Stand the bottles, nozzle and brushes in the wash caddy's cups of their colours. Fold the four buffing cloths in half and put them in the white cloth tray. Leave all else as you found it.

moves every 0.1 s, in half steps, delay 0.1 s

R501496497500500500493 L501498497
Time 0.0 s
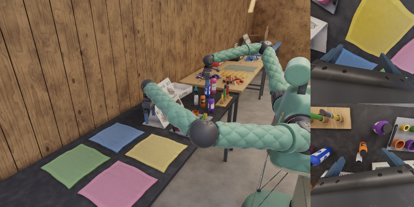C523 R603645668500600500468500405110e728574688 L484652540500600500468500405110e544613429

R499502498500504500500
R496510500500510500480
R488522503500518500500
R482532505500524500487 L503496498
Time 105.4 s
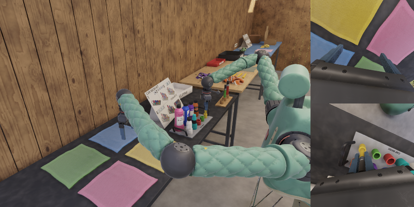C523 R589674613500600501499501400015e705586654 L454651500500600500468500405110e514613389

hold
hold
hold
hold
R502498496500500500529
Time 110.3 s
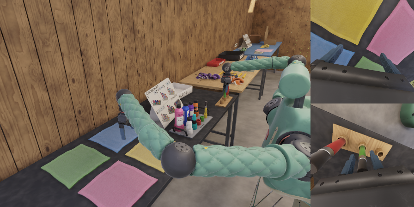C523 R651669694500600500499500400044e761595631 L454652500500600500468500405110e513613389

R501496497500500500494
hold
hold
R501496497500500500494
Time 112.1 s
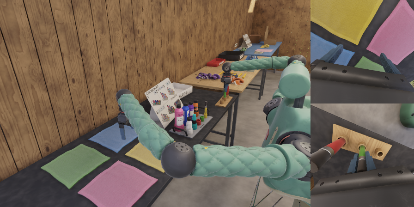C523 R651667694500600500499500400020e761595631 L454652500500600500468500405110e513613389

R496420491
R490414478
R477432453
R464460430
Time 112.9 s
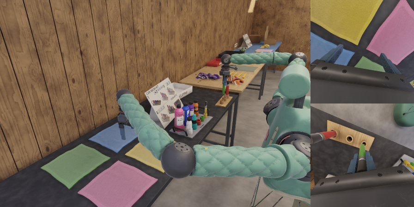C523 R642648677500600500499500400020e760590630 L454652500500600500468500405110e513613389

R454496413
R452498412
R452498412
R454496413
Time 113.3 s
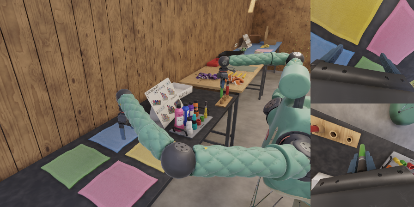C523 R631648659501600501499501400020e756590633 L454652500500600500468500405110e513613389

R455496415
R454496411e448508538
R454496413
R452496412
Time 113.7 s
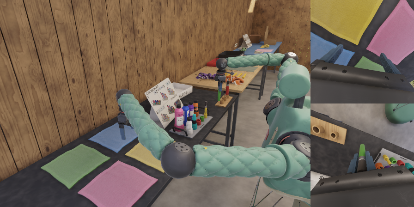C523 R622648641501600501499501400020e748591638 L454652500500600500468500405110e513613389

R453498412
R453498416
R455498422e419520548
R459496429e427494531
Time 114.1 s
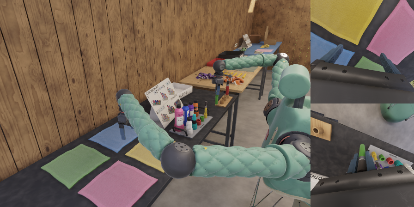C523 R611648624501600501499501400020e736593646 L454652500500600500468500405110e513613389

R459498433e431446504
R457496433e428418487
R451496427
R443498427
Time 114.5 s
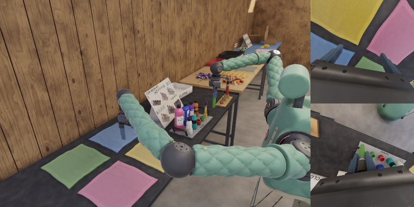C523 R603648610501600501499501400020e723585648 L454651500500600500468500405110e514613389

R434500438
R424506471
R419516500
R438532514
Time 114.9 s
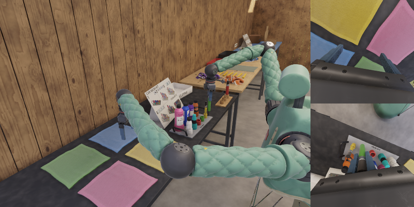C523 R589648599501600501499501400020e705569643 L454652500500600500468500405110e513613389

R463542512
R484540508
R497528502
R502514499
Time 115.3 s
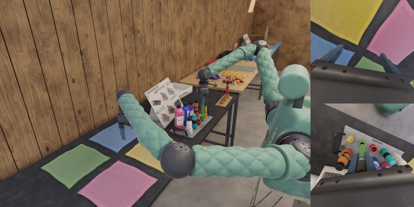C523 R580657601501600500499500400020e694567644 L454652500500600500468500405110e514613389

hold
hold
hold
hold
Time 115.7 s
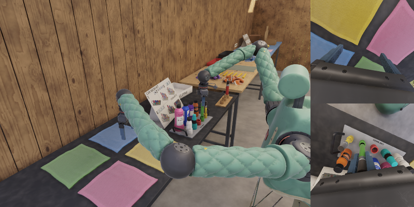C523 R580659601500600500499500400020e693567644 L454652500500600500468500405110e514613389

R502500496
R503504498
R503508498
R502508499
R501508497
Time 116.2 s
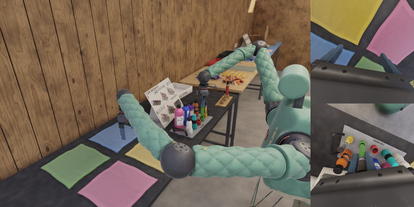C523 R580660601500600500499500400020e693568645 L454652500500600500468500405110e514613389

R501508497
R502508496
R502508499
R502508499
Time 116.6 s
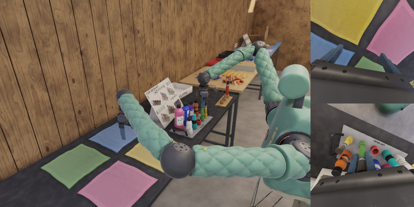C523 R580663601500600500499500400020e692568645 L454652500500600500468500405110e514613389

R502508499
R502508496
R502508496
R502508499
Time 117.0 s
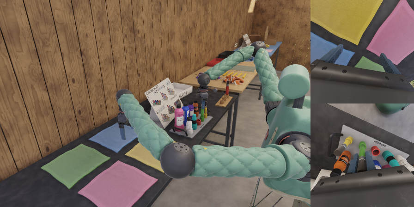C523 R580665601500600500499500400020e691569645 L454652500500600500468500405110e514613389

R502508499
R501510497
R501508497
R503508498
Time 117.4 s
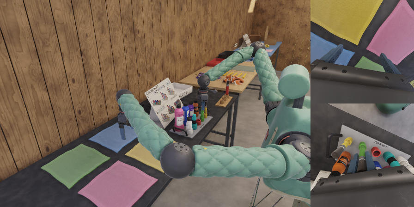C523 R580668601500600500499500400020e690569646 L454652500500600500468500405110e514613389

R503508498
R503510498
R501508497
R501496497
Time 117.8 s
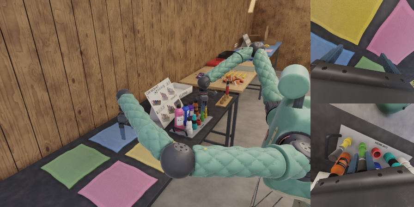C523 R580670601500600500499500400020e690570646 L454652500500600500468500405110e514613389

hold
R502498499
hold
hold
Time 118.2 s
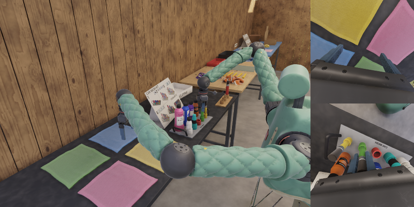C523 R580670601500600500499500400020e690570646 L454652500500600500468500405110e514613389

hold
R503498498500500500524
hold
hold
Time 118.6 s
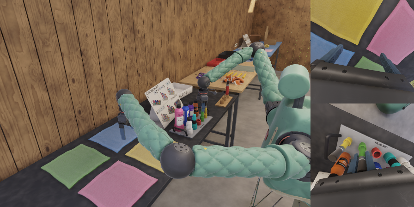C523 R580670601500600500499500400026e690570646 L454652500500600500468500405110e514613389

R501496497
hold
hold
hold
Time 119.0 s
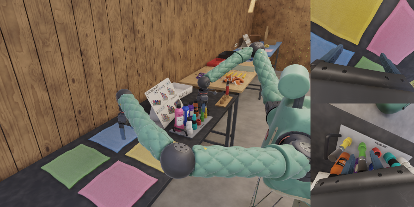C523 R580670601500600500499500400044e690570646 L454652500500600500468500405110e514613389

hold
R502484499
R502468499
R502448499
R501434497503500501500
R502416496
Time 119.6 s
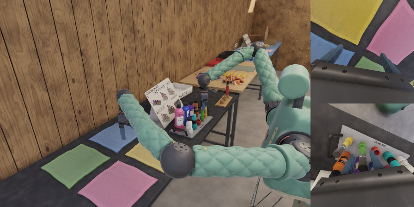C523 R580665601500600500499500400044e692569646 L454652500500600500468500405110e514613389

R502404499
R512404511
R523412528
R541444549
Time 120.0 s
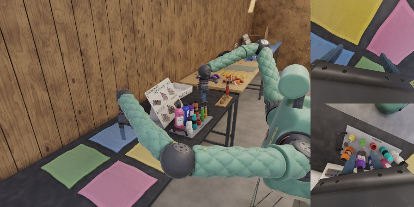C523 R581647602500600501499501400044e698566643 L454652500500600500468500405110e514613389

R553472568
R560492578
R562496581
R563498579
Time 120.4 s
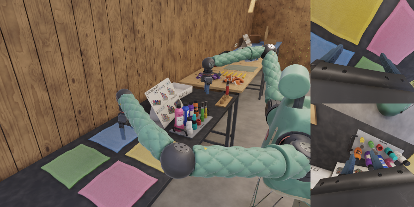C523 R590639615499600500499500400044e713577647 L454651500500600500468500405110e514613389

R561498572
R557500570e550542501
R558500572e555500479
R559496574e555488471
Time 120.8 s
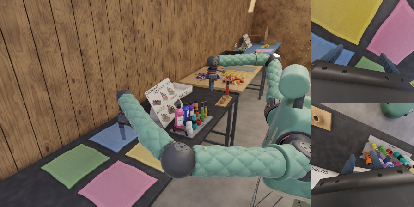C523 R602640631499600500499500400044e727594650 L454652500500600500468500405110e514613389

R563496576e551502476
R564498580e548506479
R562498581e543500477
R561498580e537496476
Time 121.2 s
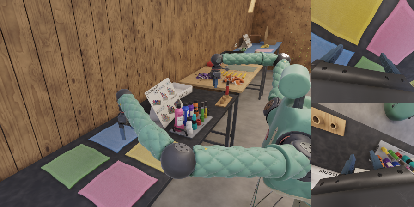C523 R614639647499600500499500400044e741594644 L454651500500600500468500405110e514613389

R562498577e533494477
R564496580
R563498579
R564498580
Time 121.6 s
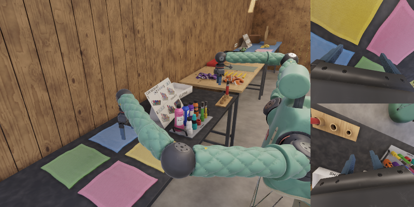C523 R627639664500600500499500400044e751592637 L454651500500600500468500405110e514613389

R562498577
R562496577
R562496577
R562496577
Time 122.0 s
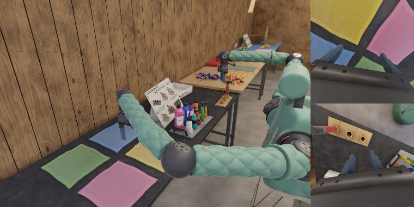C523 R640640681500600500499500400044e757592633 L454652500500600500468500405110e513613389

R563496579
R562498577
R561498580
R556514571
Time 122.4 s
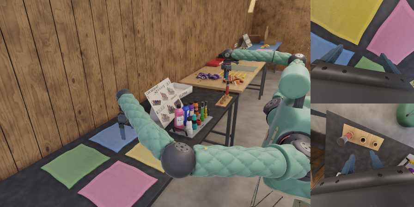C523 R652640697500600500499500400044e760593631 L454652500500600500468500405110e513613389

R549538561
R532564539
R515582516
R504582502
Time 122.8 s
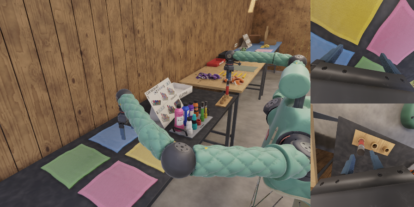C523 R662648710500600500499500400044e762596631 L454652500500600500468500405110e513613389

R501572497
R501556494
R502538496
R502522496
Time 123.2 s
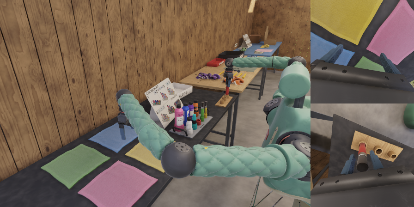C523 R662663711500600501499501400044e762598632 L454652500500600500468500405110e513613389

R501506497
hold
R502494499500500500494
R502496499
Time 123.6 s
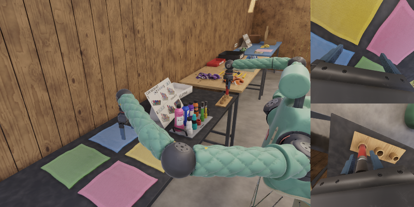C523 R662667711500600501499501400044e762599632 L454652500500600500468500405110e513613389

hold
R501496497500500500494
hold
R501496497500500500494
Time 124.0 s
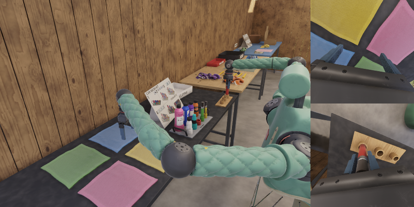C523 R662667711500600501499501400032e762599632 L454652500500600500468500405110e513613389

hold
R501496497500500500494
hold
hold
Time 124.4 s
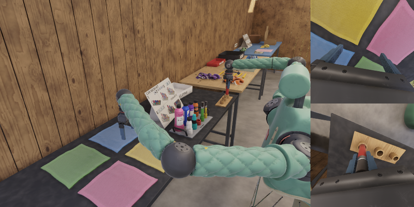C523 R662667711500600500499500400025e762599632 L454652500500600500468500405110e513613389

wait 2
R503482498501500502504
R503466498
R501448497
R500434496e487490506
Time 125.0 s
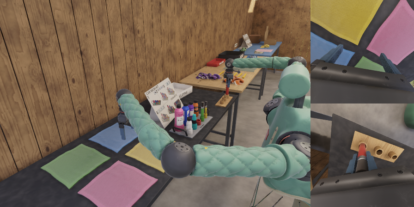C523 R662663711499600501499501400025e762598632 L454652500500600500468500405110e513613389

R495420489e486484504
R488412474
R474434448
R459460426
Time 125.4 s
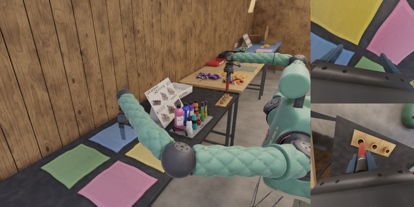C523 R660647707500600501499501400025e762595630 L454652500500600500468500405110e513613389

R452484414
R451492410
R451496410
R453498412
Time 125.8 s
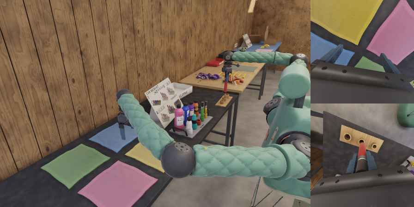C523 R650644690500600501499501400025e762593629 L454652500500600500468500405110e513613389

R451498410
R451496410
R451496410
R451496410
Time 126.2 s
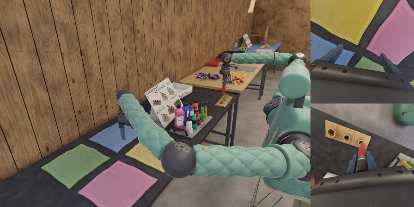C523 R640644672500600501499501400025e761592630 L454652500500600500468500405110e513613389

R450498411
R449498409
R451498410e451504534
R453496412e452506536
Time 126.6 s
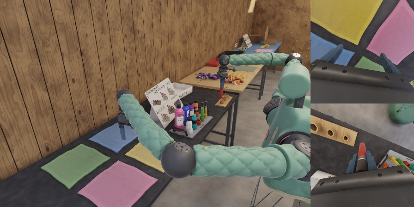C523 R629644654500600501499501400025e756592634 L454652500500600500468500405110e513613389

R451496410e445510540
R452496412
R450498408
R450498411
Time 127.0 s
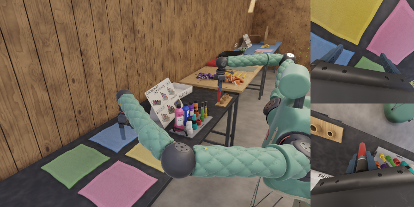C523 R619644636500600501499501400025e747593640 L454652500500600500468500405110e513613389

R452498419
R458496427497500499500e424516544
R460496431e421520544
R460498435e425500532
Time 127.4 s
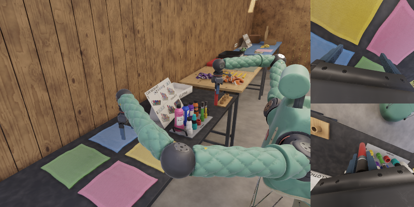C523 R609644620501600501499501400025e734595648 L454652500500600500468500405110e513613389

R462498441
R459496436
R452494429
R445496422
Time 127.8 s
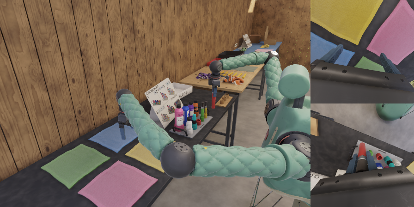C523 R601644607501600501499501400025e721588650 L454651500500600500468500405110e514613389

R441496419
R439498420
R435498421
R430502440
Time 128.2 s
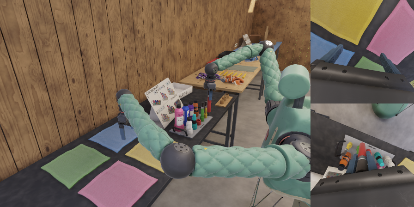C523 R588645591501600501499501400025e704568643 L454652500500600500468500405110e514613389

R419508474
R421520503
R440536515
R468542513
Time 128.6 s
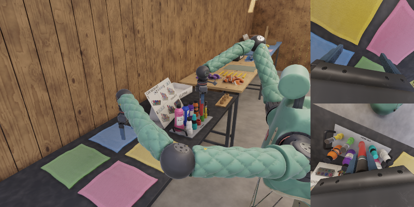C523 R573648587501600500499500400025e685557637 L454652500500600500468500405110e514613389

R488538508
R498526501
R501510497501500502500
hold
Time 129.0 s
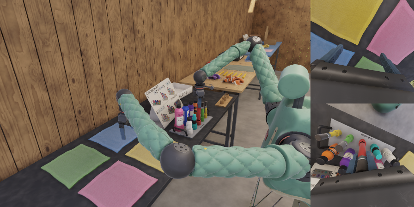C523 R570656588500600500499500400025e679558638 L454651500500600500468500405110e514613389

hold
hold
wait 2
R502500499
R502506499
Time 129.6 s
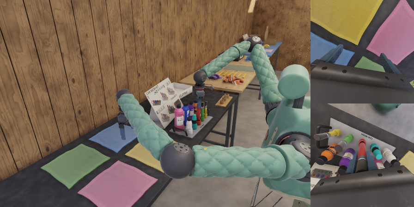C523 R570656588500600500499500400025e679558638 L454652500500600500468500405110e514613389

R503510498
R503510498
R503508498
R502508499
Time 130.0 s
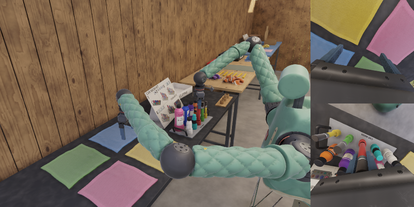C523 R570658588500600500499500400025e678559638 L454652500500600500468500405110e514613389

R501508497
R501508497
R501508497
R502510499
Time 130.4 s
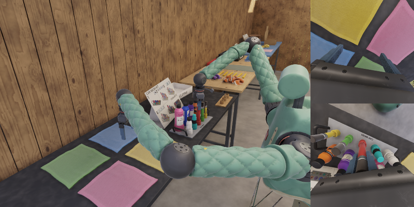C523 R570660588500600500499500400025e677559639 L454652500500600500468500405110e514613389

R503508498
R503508498
R501508497
R501510497
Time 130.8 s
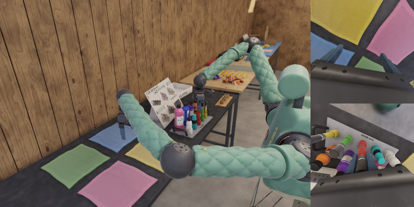C523 R570663588500600500499500400025e676560639 L454652500500600500468500405110e514613389

R501510497
R502508499
R502508499
R502508499
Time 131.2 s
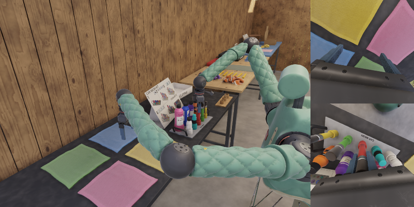C523 R570666588500600500499500400025e675560639 L454652500500600500468500405110e514613389

R501508497
R501496497
hold
hold
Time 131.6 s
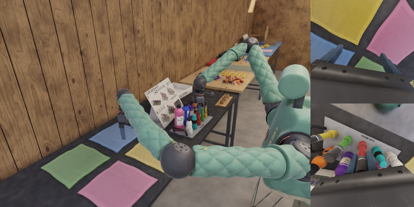C523 R570667588500600500499500400025e674560639 L454651500500600500468500405110e514613389

hold
hold
hold
R502498499500500500523
hold
